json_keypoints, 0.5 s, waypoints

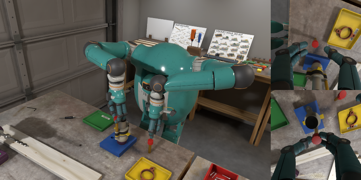R 493 26 187, 0 0 -100, 30 95 0, 15, tips 0 -17 144, 12 16 146, -12 15 146. L 411 171 130, 0 0 -100, 98 21 0, 41, tips 0 30 145, 12 -29 147, -12 -29 147. Base. Camera 1100 511 721, -75 -48 -45, -56 83 4
{"right": {"points": [493.0, 25.6, 306.8, 487.5, 9.1, 186.8, 498.0, 42.3, 186.8], "thumb": [0.0, -16.5, 144.5], "index": [11.5, 15.7, 145.9], "middle": [-11.5, 15.0, 146.4]}, "left": {"points": [410.6, 171.3, 249.8, 440.7, 177.5, 129.7, 380.6, 164.5, 129.8], "thumb": [0.0, 29.8, 145.5], "index": [11.5, -28.9, 146.7], "middle": [-11.5, -28.6, 146.7]}, "base": [0.0, 0.0, 0.000]}

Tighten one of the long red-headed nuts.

{"right": {"points": [491.0, 27.5, 306.7, 480.5, 26.3, 186.7, 500.7, 28.1, 186.7], "thumb": [0.0, -0.5, 137.4], "index": [11.5, 3.0, 140.9], "middle": [-11.5, 0.5, 141.1]}, "left": {"points": [410.5, 171.5, 249.9, 440.7, 177.8, 129.9, 380.4, 164.7, 129.9], "thumb": [0.0, 30.1, 145.6], "index": [11.5, -28.5, 146.6], "middle": [-11.5, -28.9, 146.6]}, "base": [-0.1, -0.1, 0.000]}
